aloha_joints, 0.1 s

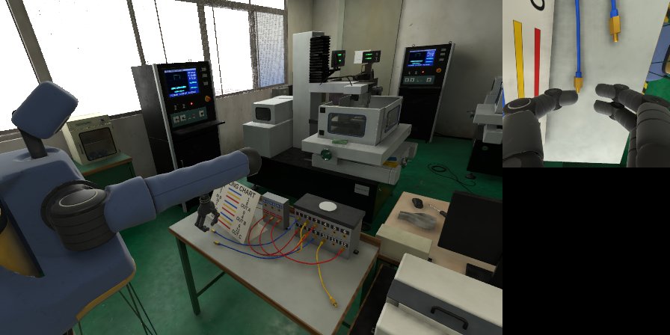R joints 90 10 -113 99 -67 -4 -1, 667 94 895, 0 1 -100, -100 0 0, 25, tips 0 -25 159, 15 23 160, -15 24 160. Torso joints 833. Base. Camera -15 -938 1787, 67 63 -40, 66 -74 -7
[1.568, 0.175, -1.973, 1.732, -1.167, -0.072, -0.024, 0.17, 0.000, -0.025, 0.159, 0.015, 0.023, 0.160, -0.015, 0.024, 0.160, 0.833, 0.000, 0.000, 0.000]

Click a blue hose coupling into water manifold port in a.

[1.567, 0.186, -1.976, 1.733, -1.163, -0.074, -0.034, 0.17, 0.000, -0.024, 0.159, 0.015, 0.023, 0.160, -0.015, 0.023, 0.161, 0.833, 0.000, 0.000, 0.000]
